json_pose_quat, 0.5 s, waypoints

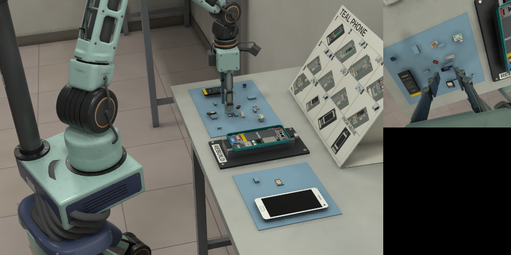R 476 30 42, 1 0 -100, -50 -87 -1, 46. Base. Camera -418 -1050 862, 48 69 -54, 80 -60 -5
{"arm": {"position": [0.476, 0.030, 0.042], "rotation": [0.001, -0.966, 0.259, -0.005], "gripper": 0.046}, "base": [0.000, 0.000, 0.000]}

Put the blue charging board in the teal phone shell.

{"arm": {"position": [0.475, 0.029, 0.021], "gripper": 0.045}}
